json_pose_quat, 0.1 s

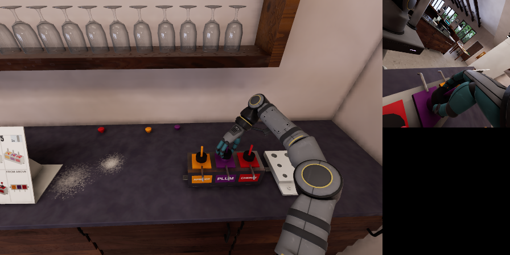R 490 0 156, -8 13 -99, -44 89 15, 38, tips 13 13 104, 17 63 105, 4 64 105. Base. Camera 26 155 661, 78 -3 -63, -4 -100 0
{"arm": {"position": [0.490, 0.000, 0.156], "rotation": [0.022, 0.227, -0.971, -0.070], "gripper": 0.038, "thumb": [0.013, 0.013, 0.104], "index": [0.017, 0.063, 0.105], "middle": [0.004, 0.064, 0.105]}, "base": [0.000, 0.000, 0.000]}

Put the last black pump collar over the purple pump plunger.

{"arm": {"position": [0.490, 0.000, 0.145], "rotation": [0.023, 0.235, -0.969, -0.070], "gripper": 0.023, "thumb": [0.013, 0.027, 0.102], "index": [0.017, 0.055, 0.104], "middle": [0.003, 0.059, 0.104]}}
